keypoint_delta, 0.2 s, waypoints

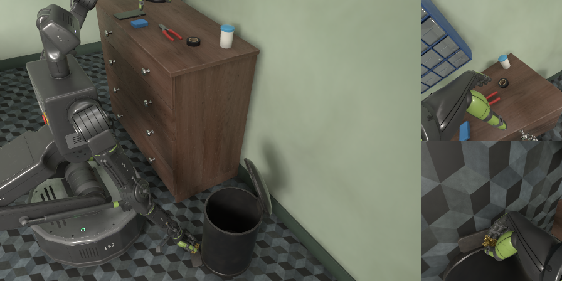R 5 1435 865, 79 56 -23, -36 74 58, 16, tips 10 22 125, 20 52 122, 5 55 123, -12 57 121, -28 58 109. L -190 456 1335, 19 98 -5, -84 14 -52, 96, tips 15 12 123, 21 -106 124, 4 -106 125, -13 -107 122, -28 -104 102. Camera 1465, 4 65 76, 100 -6 0

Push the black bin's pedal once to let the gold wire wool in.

R498504498494509506505488489t507528493i500500500m500500500r500498500l500500500 L501500500500500500500501500
